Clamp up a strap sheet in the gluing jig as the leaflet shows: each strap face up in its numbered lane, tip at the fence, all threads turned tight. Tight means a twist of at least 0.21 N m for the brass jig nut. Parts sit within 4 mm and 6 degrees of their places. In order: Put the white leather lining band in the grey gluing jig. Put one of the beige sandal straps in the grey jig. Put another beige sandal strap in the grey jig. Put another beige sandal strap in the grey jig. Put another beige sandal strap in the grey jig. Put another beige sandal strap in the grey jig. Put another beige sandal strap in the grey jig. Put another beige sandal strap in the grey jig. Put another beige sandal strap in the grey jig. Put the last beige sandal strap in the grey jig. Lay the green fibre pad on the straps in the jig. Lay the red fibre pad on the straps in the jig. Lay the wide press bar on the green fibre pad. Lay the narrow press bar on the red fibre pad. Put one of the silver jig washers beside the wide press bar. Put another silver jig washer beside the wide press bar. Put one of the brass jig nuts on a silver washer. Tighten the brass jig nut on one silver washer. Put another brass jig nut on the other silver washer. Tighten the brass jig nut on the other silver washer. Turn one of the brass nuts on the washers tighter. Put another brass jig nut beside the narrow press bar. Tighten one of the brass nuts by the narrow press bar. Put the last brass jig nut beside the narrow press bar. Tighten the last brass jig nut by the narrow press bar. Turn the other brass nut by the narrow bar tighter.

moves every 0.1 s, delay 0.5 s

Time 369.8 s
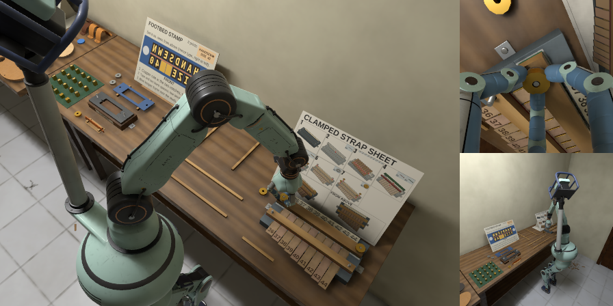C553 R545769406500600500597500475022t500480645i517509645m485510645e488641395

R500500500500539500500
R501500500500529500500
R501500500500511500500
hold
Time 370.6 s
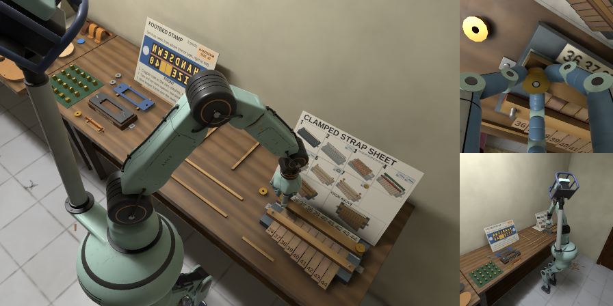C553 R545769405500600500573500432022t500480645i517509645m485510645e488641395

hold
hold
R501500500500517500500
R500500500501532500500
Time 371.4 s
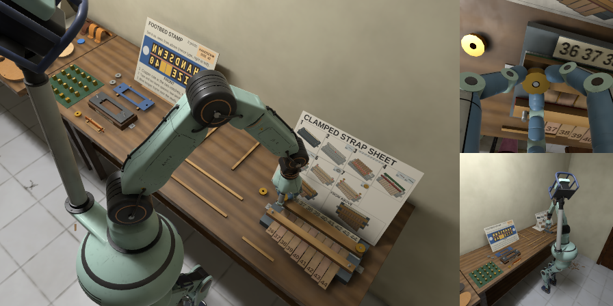C553 R545769405500600500553500415022t500480645i517509645m484509645e488641395

hold
R501500500500518500500
R501500500500532500500
R501500500500523500500
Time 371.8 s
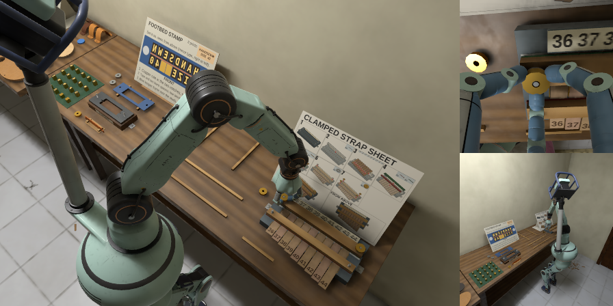C553 R545769405500600500529500404022t500480645i517509645m484510645e488641395

R501500500500509500500
hold
hold
R501500500500513500500
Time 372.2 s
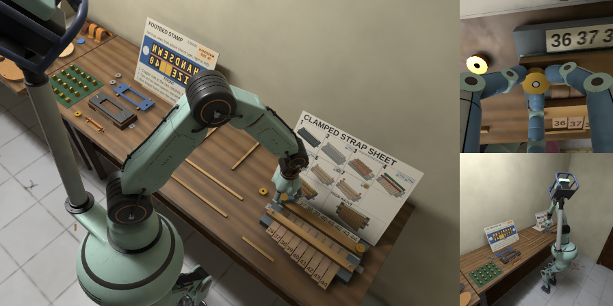C553 R545769405500600500512500401022t500480645i517509645m484510645e488641395

R501500500500523500500
R501500500500517499500i465486475m529474474
hold
R501500500500502500500
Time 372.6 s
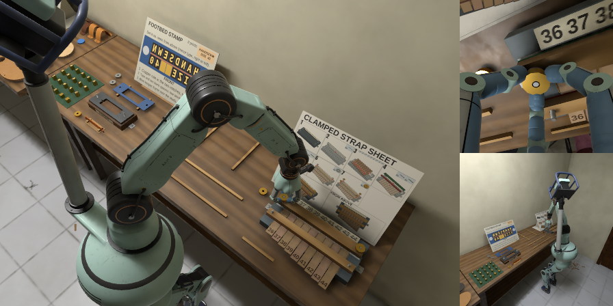C553 R545769406500600500498500400022t500480645i517509645m484510645e488641395

hold
hold
R501500500500507500500t501528483i463488474m527473473
R501500500500513500500
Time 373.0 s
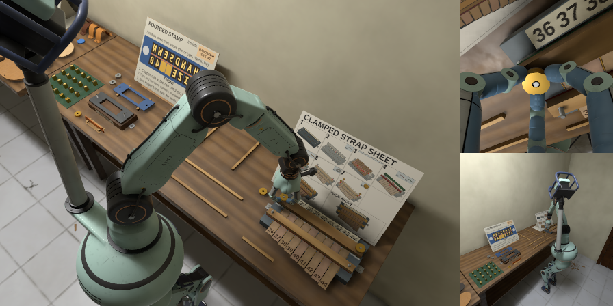C553 R545769406500600500477500403022t500480645i518508645m485510645e488641395

R501500500500510499500
Rt501528483m526471473
hold
R500500500t501528483i464491475m527469472
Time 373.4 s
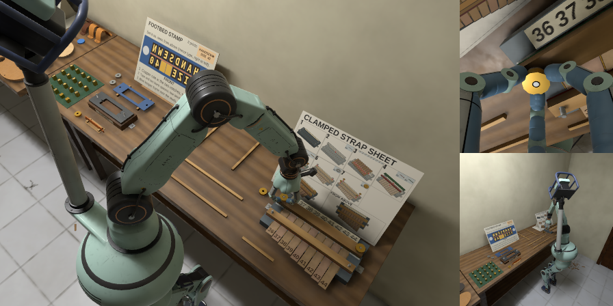C553 R545769406500600500476500403022t500480645i518508645m485510645e488641395

hold
hold
Rt501528483i464492476m527468472
hold
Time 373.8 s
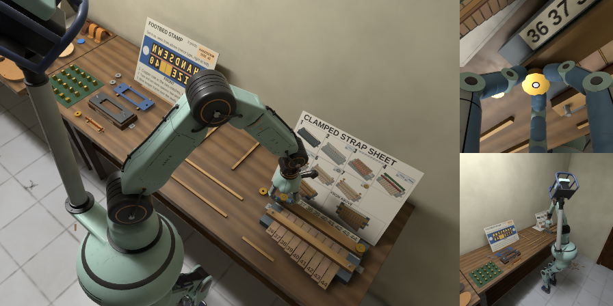C553 R545769405500600500466500406022t500480645i516507645m484512645e488641395

hold
hold
Rt501528483i464493477m527467472
hold
hold
hold
Rt501528483i465494477m527467471
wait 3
Rt501528483i465495478m527466471
hold
hold
Rt500515493i480496490m519483487
Rt500501500i500499500m501500500
Rt500498500i502501500m498501500
Rt500496500i503502500m496501500
Rt500493500i506506500m493501500
Rt500491501i507507501m492501501
Rt500495501i506506501m495501501
hold
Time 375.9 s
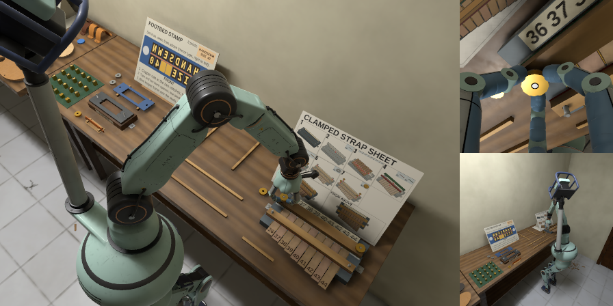C553 R545769405500600500466500406025t500479646i517507646m483514646e488641395

hold
hold
hold
hold
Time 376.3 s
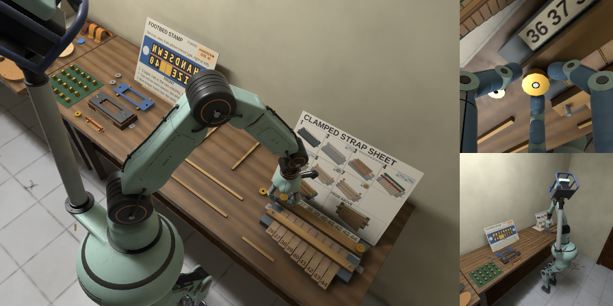C553 R545769406500600500465500406040t500471646i524513646m476514646e488641395

R500496500
R500492500
R500490500
R500489500
R500483500
R500477500
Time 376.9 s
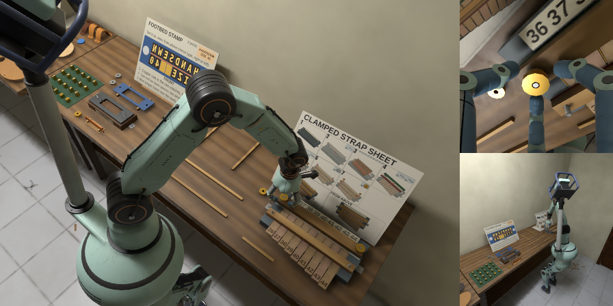C553 R545769406500600500465500406043t500471646i526515646m475515646e487641395

R499477499
R499482499
R500490500
hold
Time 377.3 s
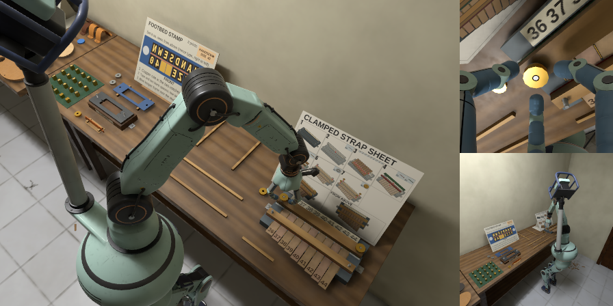C553 R545764406501600500465500406043t500471646i526515646m475515646e484638394

hold
hold
hold
hold
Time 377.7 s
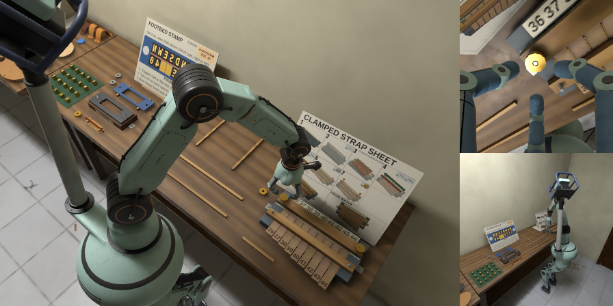C553 R545755405501600500465500406043t500471646i526515646m475515646e480635393

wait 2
R500501500 B497502500
B487508500
B474517500
B462524499
R496497499 B456528499
B455529500
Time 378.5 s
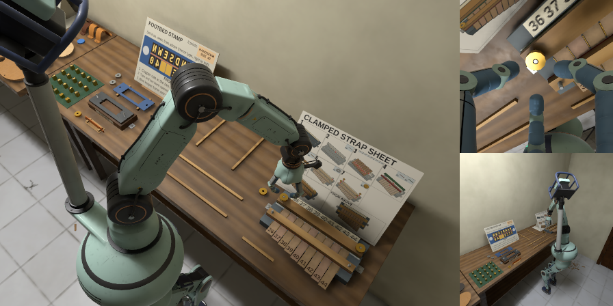C553 R545755405500600500465500406043t500471646i526515646m475515646e480635393

B459526500
B468520499
B480512499
hold
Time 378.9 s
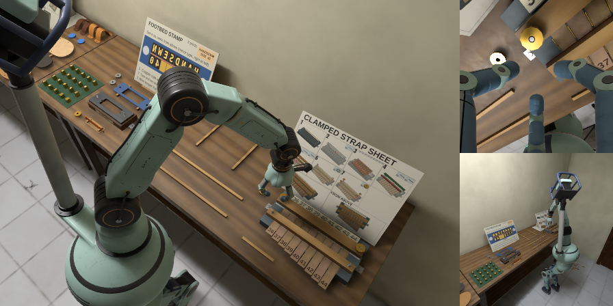C553 R531755401500600500465500406043t500471646i526515646m475515646e463635387

R503502501500500501500
hold
hold
hold
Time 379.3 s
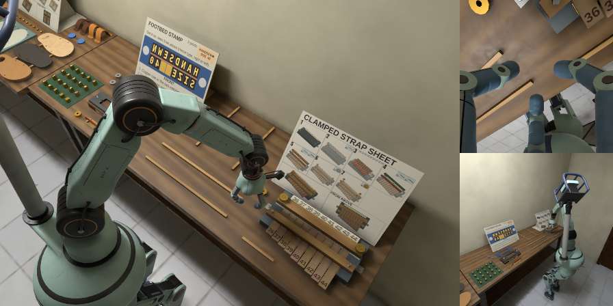C553 R512755395501600500465500406043t500471646i526515646m475515646e447635382

hold
hold
R493501505i499500500
R483501512
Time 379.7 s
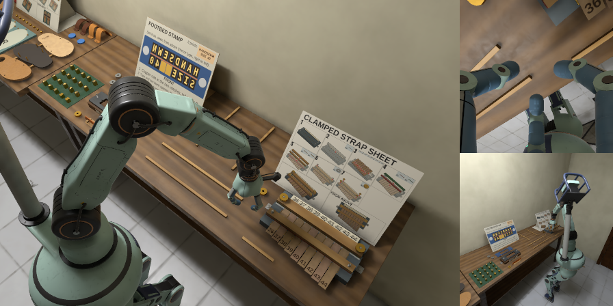C553 R512755395500600500465500406043t500471646i526515646m475515646e447635382

R470501520500499500500
R461501527500497500500
R455501532500492500500
R452501534500487500500
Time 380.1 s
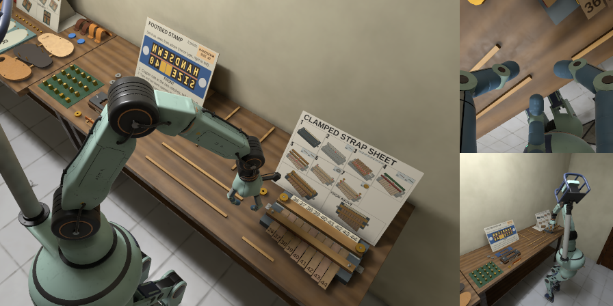C553 R512755395500600500465500406043t500471646i526515646m475515646e446635382

R451502534500481501500
R452502533501476501500
R452502534501473501500
R451502534500471501500
